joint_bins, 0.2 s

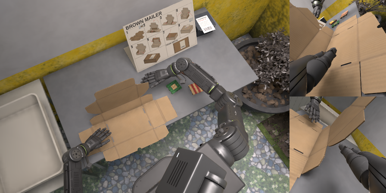R joints 22 43 -21 75 94 -66 -66, 518 -279 851, 4 25 -97, 49 84 23, 24, tips 47 87 62, 22 120 82, 4 129 86, -15 122 82, -34 104 70. L joints 23 40 -42 86 88 -58 -61, 451 157 797, -7 -16 -98, -26 95 -14, 21, tips 47 -87 63, 23 -119 82, 3 -122 93, -15 -121 82, -34 -104 70. Torso joints 780. Base. Camera 145 100 2050, 28 -22 -93, -62 -78 0

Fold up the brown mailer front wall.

110 148 139 141 139 120 142 78 128 128 128 128 128 128 128 128 128 128 128 128 128 128 128 129 139 133 129 129 123 150 77 128 128 128 128 127 127 129 125 124 128 128 128 128 128 128 128 128 128 128
